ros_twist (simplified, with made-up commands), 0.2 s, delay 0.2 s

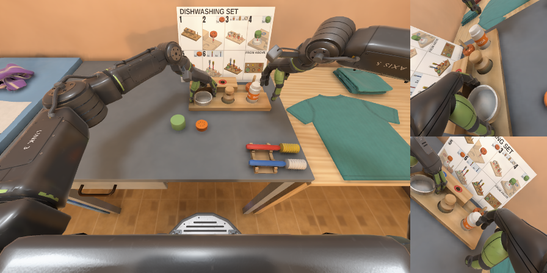R 535 -226 973, 0 0 -100, 99 14 0, 66, tips 15 6 125, 23 87 125, 6 87 125, -10 40 66, -21 39 60. L 615 8 875, -1 -1 -100, -42 91 0, 91, tips 15 6 124, 24 -99 125, 6 -99 125, -10 -40 66, -22 -39 60. Base. Head 0 54. Camera 96 -1 1307, 58 0 -82, 0 -100 0

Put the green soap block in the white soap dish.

right_twist: {linear: {x: 0.000, y: 0.000, z: 0.000}, angular: {x: 0.00, y: 0.00, z: 0.00}}
right_gripper: {position: 0.067}
right_thumb: {thumb_x: 0.000, thumb_y: 0.000, thumb_z: 0.000}
right_index: {index_x: 0.000, index_y: 0.000, index_z: 0.000}
right_middle: {middle_x: 0.000, middle_y: 0.000, middle_z: 0.000}
right_ring: {ring_x: 0.000, ring_y: 0.000, ring_z: 0.000}
right_little: {little_x: 0.000, little_y: 0.000, little_z: 0.000}
left_twist: {linear: {x: -0.002, y: -0.002, z: 0.053}, angular: {x: 0.00, y: -0.02, z: 0.00}}
left_gripper: {position: 0.091}
left_thumb: {thumb_x: 0.000, thumb_y: 0.000, thumb_z: 0.000}
left_index: {index_x: 0.000, index_y: 0.000, index_z: 0.000}
left_middle: {middle_x: 0.000, middle_y: 0.000, middle_z: 0.000}
left_ring: {ring_x: 0.000, ring_y: 0.000, ring_z: 0.000}
left_little: {little_x: 0.000, little_y: 0.000, little_z: 0.000}
cmd_vel: {linear: {x: 0.000, y: 0.000}, angular: {z: 0.00}}
head: {pan: 0.00, tilt: 0.00}
